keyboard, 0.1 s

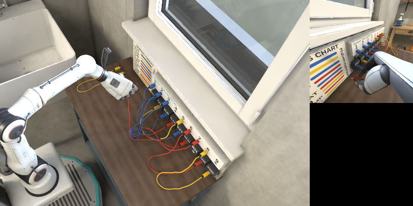R -41 1126 843, 36 83 44, 77 0 -63, 0, tips 23 51 175, 23 82 176, 10 64 89, -15 61 79, -31 59 72. Base. Camera 1248, 5 83 55, 100 -7 0

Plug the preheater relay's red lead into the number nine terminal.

> a1 r20 s7 e3 x1
